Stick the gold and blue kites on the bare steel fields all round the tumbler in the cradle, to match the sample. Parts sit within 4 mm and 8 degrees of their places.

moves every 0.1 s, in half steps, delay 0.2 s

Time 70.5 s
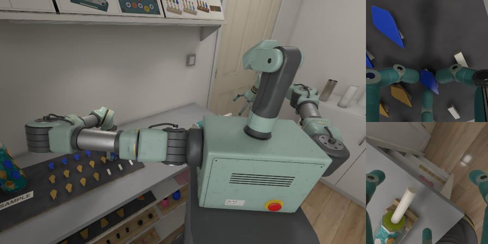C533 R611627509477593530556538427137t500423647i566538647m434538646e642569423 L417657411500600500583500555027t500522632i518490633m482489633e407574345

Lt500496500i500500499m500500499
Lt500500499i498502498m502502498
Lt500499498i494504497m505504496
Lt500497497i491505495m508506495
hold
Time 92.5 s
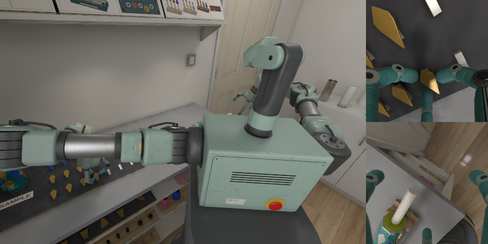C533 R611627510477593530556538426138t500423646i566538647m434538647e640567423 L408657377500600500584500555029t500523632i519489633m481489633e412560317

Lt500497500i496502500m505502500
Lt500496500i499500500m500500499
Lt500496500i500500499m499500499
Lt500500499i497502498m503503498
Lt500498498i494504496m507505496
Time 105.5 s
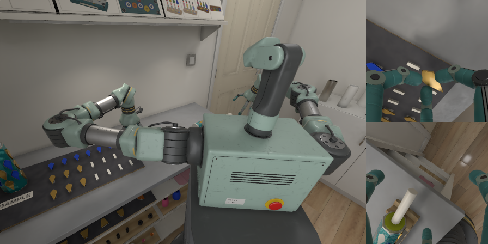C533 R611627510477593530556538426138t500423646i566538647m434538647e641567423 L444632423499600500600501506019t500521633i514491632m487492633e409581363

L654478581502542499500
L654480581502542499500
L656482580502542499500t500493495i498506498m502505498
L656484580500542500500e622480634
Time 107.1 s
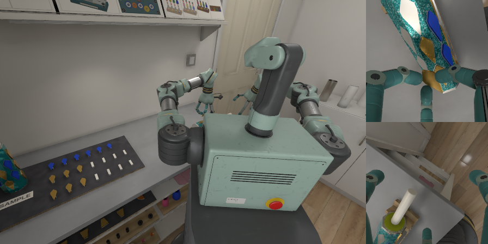C533 R612627510477593530556538426138t500423646i566538647m434538647e641567423 L544626478499600499563500422019t500521633i514492632m487492633e490576434

L560524532504520499500
L532514515
hold
hold
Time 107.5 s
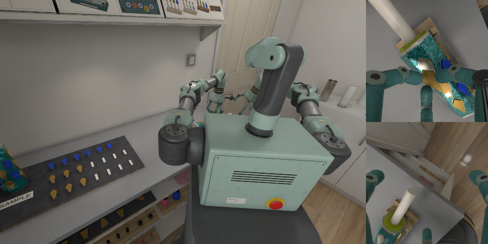C533 R612627510477593530556538426138t500423646i566538647m434538647e641566423 L561630487500600499549500413019t500521633i514492632m487492633e516575433

hold
hold
hold
hold
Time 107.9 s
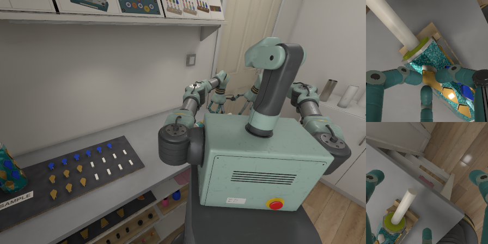C533 R611627510477593530556538426138t500423646i566538647m434538647e641566423 L562631489500600500547500412019t500521633i514492632m487492633e519575432

L494498494
L491498492
hold
hold
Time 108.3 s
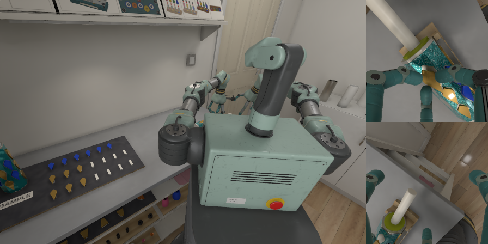C533 R612627510477593530556538426138t500423646i566538647m434538647e641566423 L562631489500600500547500412019t500521633i514492632m487492633e519575432

hold
hold
L498510494
L498522494498500501500
L498530494
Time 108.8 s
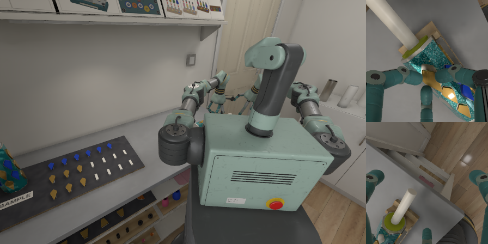C533 R612627510477593530556538426138t500423646i566538647m434538647e641567423 L562631488500600500548500412019t500521633i514492632m487492633e518576432

L496528495
L496518495
hold
hold
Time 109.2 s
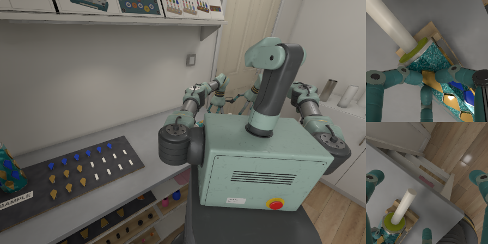C533 R612627510477593530556538426138t500423646i566538647m434538647e641567423 L562635488500600499548500412020t500522633i514492632m487492633e519578432

hold
Lt500494497i498504498m501504498
L494504495t500498499i499501499m501502499
L494500495t500501500i501500500m499500500
L494496495t500503500i502499500m498499500
L494488495t500504501i503498500m497498500
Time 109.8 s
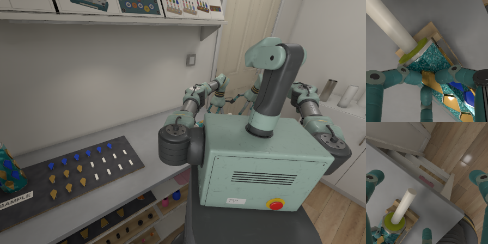C533 R612627510477593530556538426138t500423646i566538647m434538647e641567423 L562636488500600499547500412020t500521632i514491632m487491633e519578432

R493494492499500498500 L492478494t500505501i504497500m496497500
R467488474496500495500 L477468486502496499500t500508501i510494500m489494500
R436480455491500492500 L456464478502490499500t500505500
R406478439486498490500 L421468468500480500500t500502500e388502515
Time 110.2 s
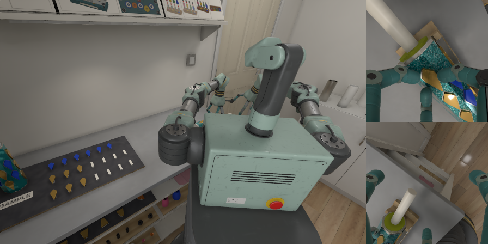C533 R611627510477593530556537426138t500423646i566538647m434538647e641566423 L562634488500600499548500412029t500526632i518489632m483489633e519577432

R389480431483498486500 L393474457499472498500
R379486426479500486500 L368482450499464498500i501500500m499500500
R372490424478500484500 L351486443500458500500e333520488
R367496421476500482500 L339490438498454501500e331522474
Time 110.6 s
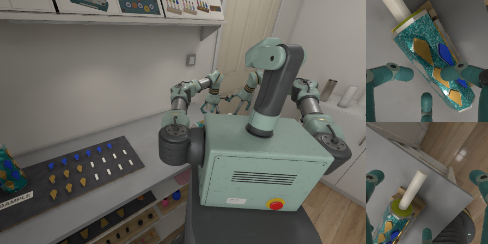C533 R597624501483596523559529424138t500423646i566538647m434538647e639561423 L550630484500600500557500418043t500530632i526485632m475485633e502577434

R363500421476500482500 L332496434498450501500e333524461
R360508419476500482500 L330498435498450501500e340524448
R361514421476500482500 L330502435498450501500
R373530426478500482500 L332506434498452501500
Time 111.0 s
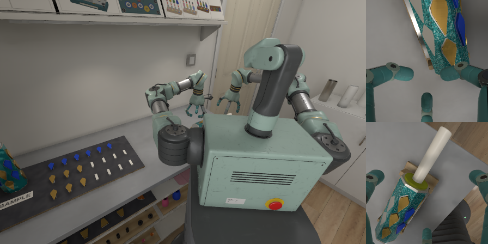C533 R576624488492599510561513421138t500423646i566538647m434538647e626555425 L524628474500600500576500435043t500530632i526485633m475485633e473580431

R390544435478500484500 L332506434498452501500
R422542451484500488500 L367504447500460500500
R458526471 L419502466
R485510486
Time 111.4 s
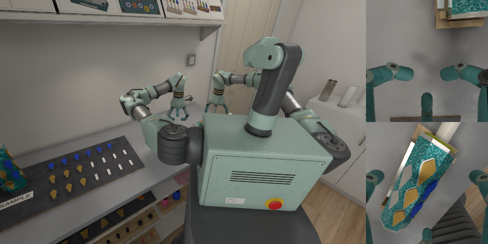C533 R556630476502600498561497421138t500423646i566538647m434538647e606556428 L496630464501600500591500458043t500530632i526485633m475485633e448583419

hold
R503500497500500500500
hold
hold
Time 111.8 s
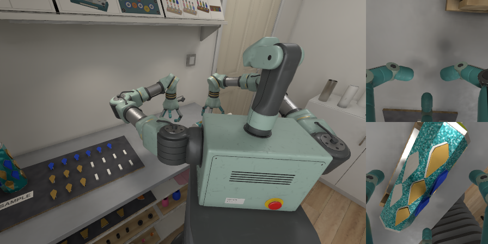C533 R553632474504600495561493421138t500423646i566538647m434538647e600558428 L489630461500600500594500465043t500529632i526485633m475485633e440584413

R501496496
hold
L506496498
L506496500
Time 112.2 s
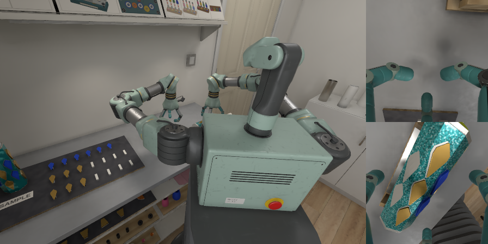C533 R552632474504600495561493421138t500423646i566538647m434538647e599558428 L489630461500600500594500465043t500529632i526485633m475485633e439584412

L506496500
hold
hold
hold
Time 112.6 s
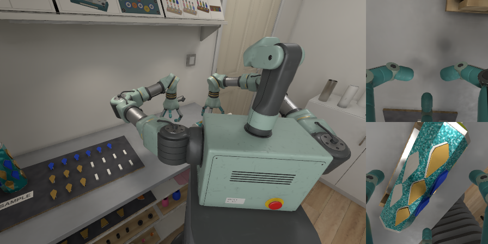C533 R553632474504600495561493421138t500423646i566538647m434538647e600558428 L490630461500600500594500465043t500529632i526485633m475485633e440584413

R504542499t500507500i495497500m505497500 L449502478500484500500
R504580501t500513500i490494500m510494500 L395506459500470500500e432514435
R504580499498500501500i490494500m510494500 L351512443500456500500e405516401
R501548498t500508500i490494500m510494500 L336516437500452500500e405516389
R503514497500500500500t500505500i490494500m510494500 L334518436500450500500
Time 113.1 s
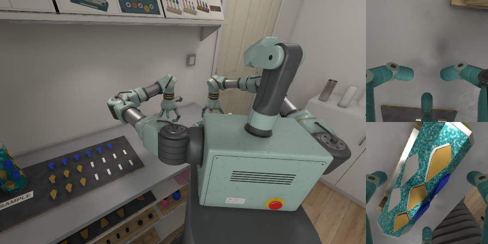C533 R553637474504600495561493421126t500429647i561535647m439535647e599562429 L484631459500600500596500471043t500529632i526485633m475485633e435584409

R505502496t500504500i490494500m510494500 L336520435499452502500
Rt500505500i490494500m510494500 L338524436499452502500
Rt500500501i499500500m501500500 L336528437499452502500
Ri498498500m502498500 L337534439500450500500
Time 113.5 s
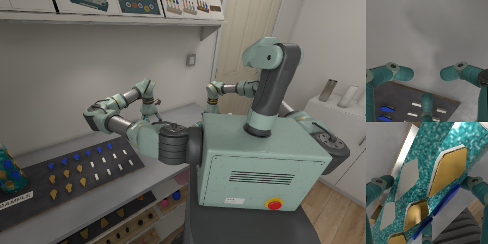C533 R553643474504600494561493421102t500438646i550529647m451529647e599566429 L457634449501600500600499498043t500529632i526485633m475485633e420586389

Rt500505501i494495500m506495500 L336538437500450500500
Rt500508501i491493500m509493500 L339548438500450500500
Ri492493500 L348558440501452502500
Rt500514499i489490498m511491498 L372570451501456502500
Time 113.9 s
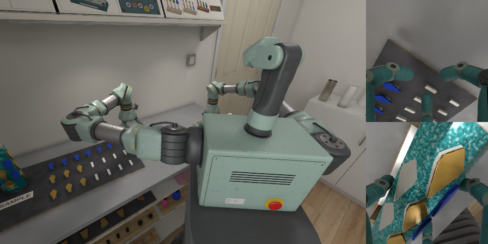C533 R553643474504600494561493421098t500438647i547528647m454527647e599566429 L430640439501600500597499525043t500529632i526485633m475485633e412584371

Rm510490498 L402576461501462502500
R501498498t500513499i491490498 L442558476501474502500
Ri492489499m507490499
Rt500512500i493489499m507489499
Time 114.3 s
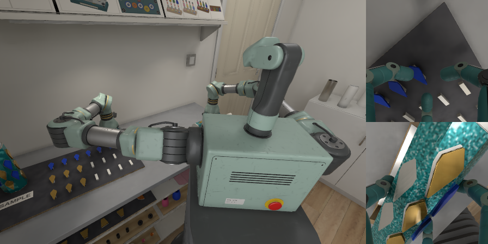C533 R553644474504600494561493421091t500439647i543527646m458526646e599566429 L408651431501600500587500549043t500529632i526485633m475485633e409582361

hold
Ri494488499m506489499
hold
hold
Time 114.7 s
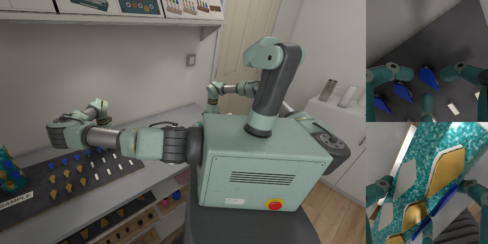C533 R553644474504600494561493421091t500439646i543526646m458525646e599566429 L404655430500600500584500554043t500529632i526485633m475485633e409583360

Ri495488499m505489499
Ri488492499m512492499
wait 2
Ri491491499m508491499
Rm508491498
Lt500498500i499500500m501501500
R503496497505500503500 L501500498t500494500i496502500m504503500
R503494497513500509500 L501506498
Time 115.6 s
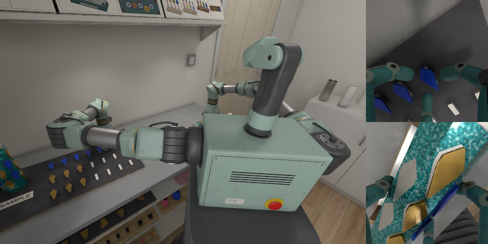C533 R553644474504600494561493421087t500439646i540527646m462526647e599566429 L404655430500600500584500554043t500529632i526485633m475485633e409583360

R505494494522500516500m507492499 L501508498t500496500i496503500m505502500
R506494494532500524500 L501506498t500497500i496503500m505502500
R506496494538500530500 Li496502500m505502500
R504498493542500533500 Lt500497500i496502500m504503500
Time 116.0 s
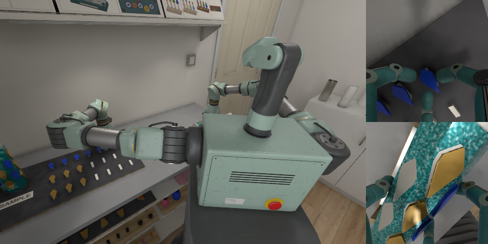C533 R553644474500600501561501421087t500439646i539527647m462526646e604565429 L404656430500600500584500554033t500524632i522488633m479488633e409583360

R501500491542500533500 Lt500497500i496502500m504503500
R501502491542500533500 Lt500497500i496502500m504503500
R501504491542500533500 Lt500496500i496502500m500500499
R502508493542500533500 Lt500499500i496502500m500500499
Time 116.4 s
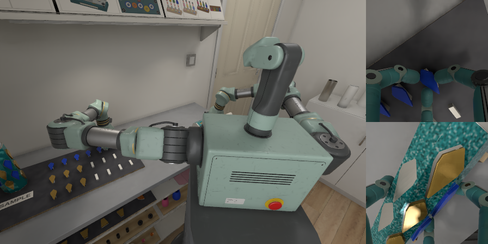C533 R553644475483596524558529424086t500439646i539527647m464526646e620564428 L404657430500600500584500554023t500520633i517490633m484490633e409583360

R502510493539500532500 Lt500499499i498502498m503502498
R500512494536498529500 Lt500498498i495504496m507504497
R500510494528498523500 Lt500497498
Lm505504497
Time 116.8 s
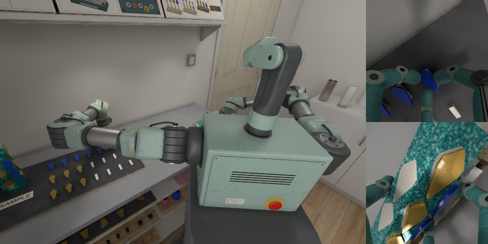C533 R553646475467583544551555434085t500439646i538527647m465525646e633570426 L404657430500600500584500554022t500519633i515491633m484490633e409583360

Lm504505497
Lm503505497
Lt500496498i495504496m504506497
Li494504495m505506496
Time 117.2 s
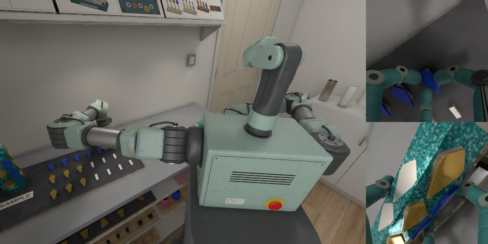C533 R553647475460576551547565440085t500439646i538527647m465525646e639577424 L404657430500600500584500554021t500520632i515491633m486490633e409583360

Rt500509500i495494499m503495499 L506492498t500495497i493505494
R501498498t500502500i499498500m501498500 L511470501502504501500i493505495m505507496
Rt500499500i501500500m499500500 L522446504502512501500i494505496
Rt500498500i502501500m498501500 L552420513501524502500i495505497
R503496497t500497500i503501500m496501500 L587406524500538500500
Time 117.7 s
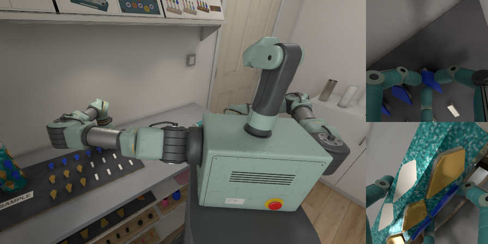C533 R553647475460576551547565440086t500438646i539527647m465526646e639577424 L405655430500600500585500553020t500521633i514491632m486491632e409583360

R503494497t500496500i505502500m494502500 L619408535500546500500
R505490494t500490500i518507500m478509500 L641418543500550500500
R510478486t500486500i522509500m472511500 L654432545500552500500
R521462479498500499500t500488501i521509500m476510500 L661442547500554500500i497505496m504506496
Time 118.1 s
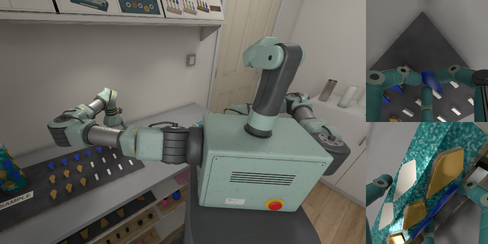C533 R553647474460576551546565440095t500434646i543529647m460528646e639577424 L419641434500600501594500535020t500521633i514491632m486492632e409582363

R538436480494502495500t500495500i512505499m488505499 L665450548500554500500
R560418490492502494500t500501500e535416477 L668458549498554501500
R587416517489500491500i501500500e543414470 L668464549498554501500
R610426544486500490500e548424465 L668468549500554500500
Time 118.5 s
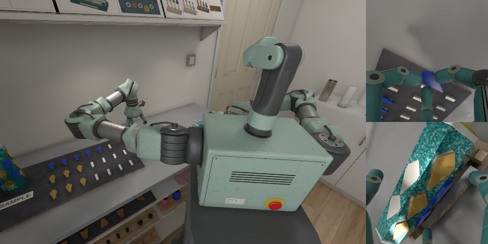C533 R556640472461577550547564439139t500421647i566539647m434539647e642573423 L444632443500600501600500505020t500521633i514491631m486492632e414584377

R624442571484500488500 L670472549500554500500t500493495i498505498m503505497
R630456584484500488500 L670478551499552498500
R630470592484500488500 L670482551499552498500
R629480594484500488500 L670484551500552500500
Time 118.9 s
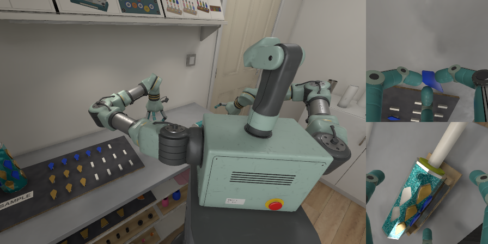C533 R574630480466583545551556434138t500423646i566539647m434539646e650560418 L471628451500600500597500475020t500521633i514492631m486492632e425584397

R628488597484500488500 L670486549502554499500
R623492596484498488500 L670490549502554499500e633488593
R613496589486498490500 L661494547502550499500e636494582
R600496580489498491500 L651498544500548500500
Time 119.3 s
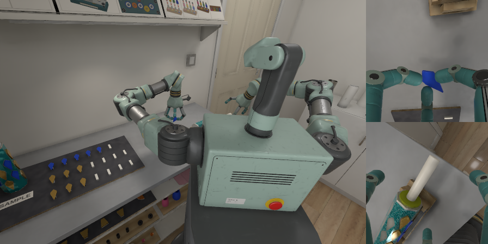C533 R595627496472589536554546429138t500423646i566539647m434539646e651559417 L499626460500600500585500448020t500521633i514492631m486492632e442582415

R574498557491500492500 L649504544500548500500t500492495i499505499m502505498
L656508544501550498500
R517494509 L649518542502548499500
L630530536502544499500
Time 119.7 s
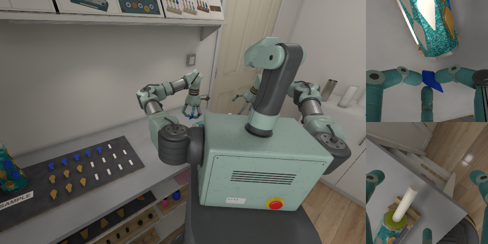C533 R610627509476593530556538427138t500423646i566539647m434539646e643564422 L524626469500600499568500427020t500521633i514492631m486492632e464580428

L591528524502532499500e601516517
L550518512
hold
L502500499
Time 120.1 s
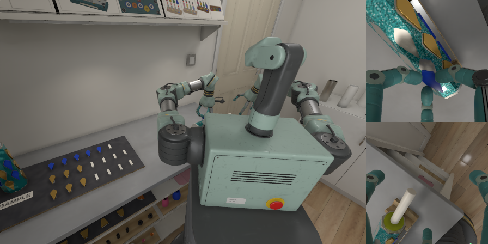C533 R612627510477593529556537426138t500423646i566539647m434539646e641565423 L544630475499600499549500413020t500521633i515492632m486492632e486579433

hold
hold
L497510497
L495522497
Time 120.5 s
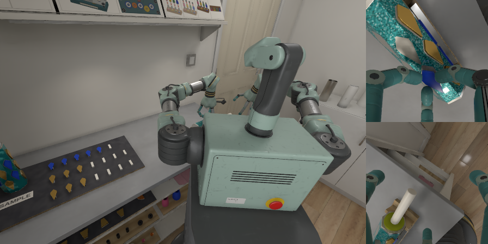C533 R611627510477593530557537426138t500423646i566539647m434539646e641565423 L545631475500600500548500412020t500521633i515492632m486492632e488581434

L493530498
L493528498
L495518497
hold
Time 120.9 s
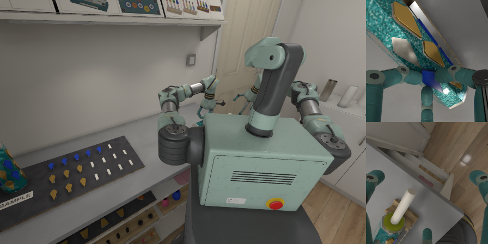C533 R612627510477593530557537426138t500423646i566539647m434539646e641565423 L545635475500600500548500412020t500521633i515492632m486492632e488583433

hold
hold
L497506497500502500500
hold
hold
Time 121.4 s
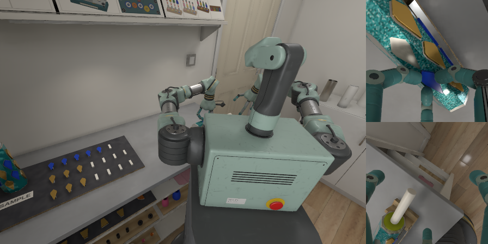C533 R612627509477593530557537426138t500423646i566539647m434539646e641565423 L545635475500600500548500412021t500521632i515492632m486492632e487584433

Lt500496498i499503499m501503499
L498502499t500500501i500501500m501500500
L498500499t500502500i501499500m499499500
L498496499t500503500i503499500m497499500
L497488497t500505500i504498500m496498500
L494478495500498500500t500508501i508495500m491495500
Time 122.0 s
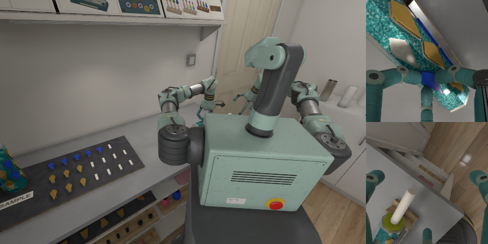C533 R612627510477593530557537426138t500423646i566539647m434539646e640565423 L545636475500600500547500412021t500521632i515492632m486491633e487584433

L480468489500496500500i508495500m491495500
L459464483500490500500t500503500
L422466471500480500500
L387472459500468500500e392500476
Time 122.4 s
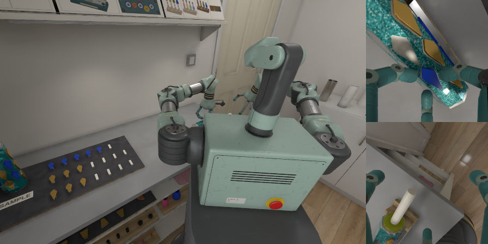C533 R612627510477593530557537426138t500423646i566539647m434539646e641565423 L544634475500600500548500412037t500529633i522488632m478487632e486582433

L359480449500458500500e367514461
L343488443500454500500
L338492443500452500500
L338498441498450501500
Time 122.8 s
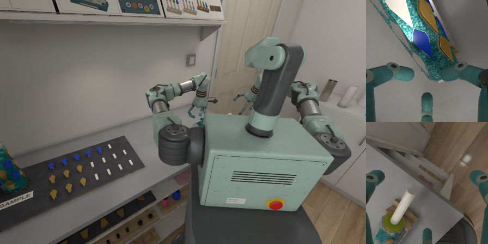C533 R612627510477593530557537426138t500423646i566539647m434539646e641565423 L529629469500600500560500420043t500529632i525486632m475486633e471581430

L338500441498450501500
L338502441498450501500e376514410
L338504441498452501500e382516400
L338508441500452500500
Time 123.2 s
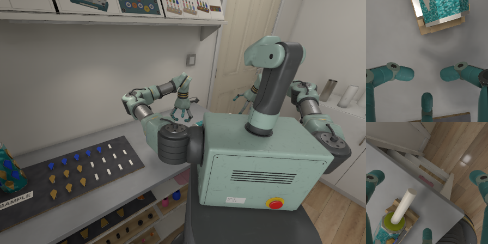C533 R611627510477593530557537426138t500423646i566539647m434539646e641564423 L502629460500600501580500440043t500529632i525486632m475486633e447583418

L340510440500452500500
L340512442500450500500
L340514442498450501500
L340516442499450502500
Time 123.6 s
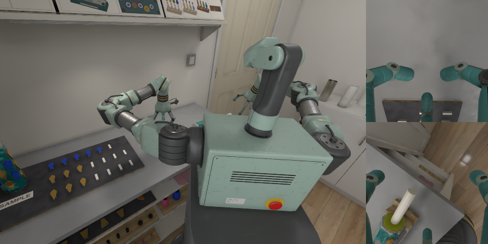C533 R611627510477593530557537426138t500423646i566539647m434539646e641565423 L476630451501600501593500464043t500529632i525486632m475486633e428585400

L340518440499450502500
L340520442501450502500
L342524442500452500500
L342528442500452500500
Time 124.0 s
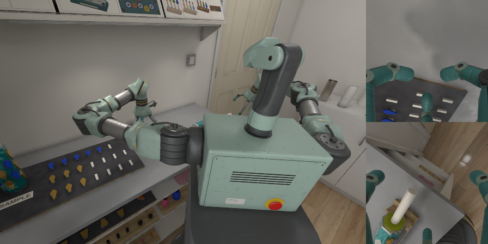C533 R611627510477593530557537426138t500423646i566539647m434539646e640565423 L450633442500600500600500491043t500529632i525486632m475486633e415584381

L344532441500452500500
L345538443501450502500
L347548444501450502500
L356558448501452502500
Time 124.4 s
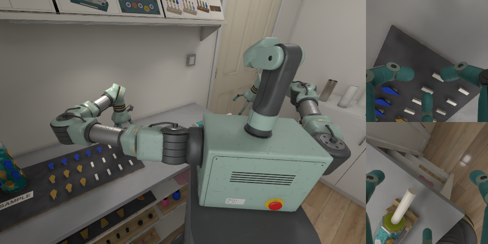C533 R611627510477593530557537426138t500423646i566539647m434539646e640565423 L424638433501600500598499518043t500529632i525486632m475486633e409581363

L380570455501456502500
L410576465501462502500
L447556476501474502500
L475530487
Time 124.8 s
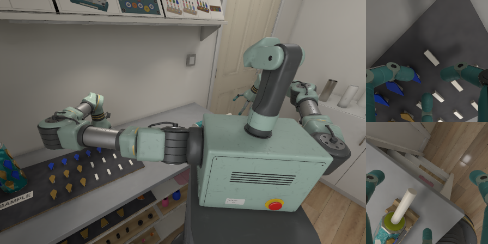C533 R611627509477593530557537426138t500423646i566539647m434539646e640565423 L400647424501600500590499544043t500529632i525486632m475486633e408578354

hold
hold
L501498498
hold
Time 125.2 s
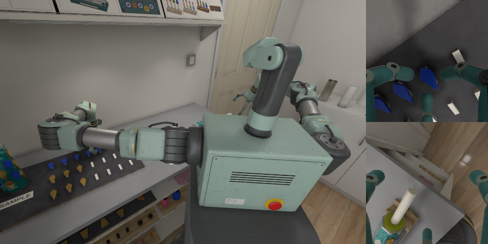C533 R611627510477593530557537426138t500423646i566539647m434539646e640565423 L393655422500600500584500554043t500529632i525486632m475486633e408579354

L502500499t500498500i496502500m504502500
L502506501
L502508501t500494500i496502500m504502500
Li496502500m504502500
